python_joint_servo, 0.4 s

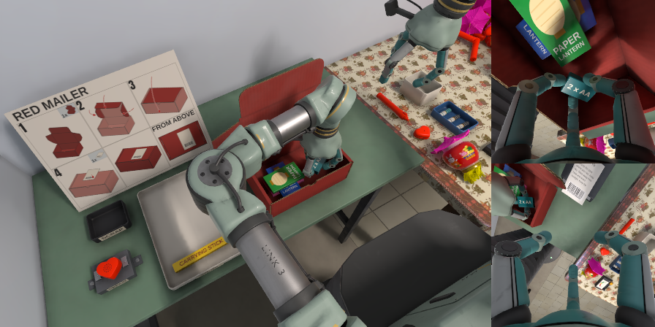R joints 126 45 -102 98 -98 107 -73, 493 -215 254, 15 15 -98, 5 -99 -15, 74, tips 0 -45 146, 38 23 146, -38 23 146. L joints 96 13 -92 96 -120 108 47, 471 -3 57, 0 0 -100, 100 -3 0, 33, tips 0 26 146, 19 -11 145, -23 -13 146. Torso joints 239. Base. Camera 163 302 707, 52 -19 -83, -45 -89 -8
right.servo_j([2.202, 0.779, -1.777, 1.716, -1.716, 1.860, -1.273])
right.gripper.move(0.074)
right.move_thumb(0.000, -0.045, 0.146)
right.move_index(0.038, 0.023, 0.146)
right.move_middle(-0.038, 0.023, 0.146)
left.servo_j([1.667, 0.225, -1.600, 1.674, -2.090, 1.891, 0.815])
left.gripper.move(0.033)
left.move_thumb(0.000, 0.026, 0.146)
left.move_index(0.019, -0.011, 0.145)
left.move_middle(-0.023, -0.013, 0.146)
torso.move(0.239)
base.move(0.000, 0.000, 0.000)

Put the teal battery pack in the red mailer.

right.move_thumb(0.000, -0.046, 0.146)
right.move_index(0.038, 0.022, 0.146)
right.move_middle(-0.039, 0.023, 0.146)
left.servo_j([1.599, 0.225, -1.629, 1.679, -2.135, 1.839, 0.852])
left.gripper.move(0.019)
left.move_index(0.019, -0.010, 0.145)
left.move_middle(-0.022, -0.012, 0.146)
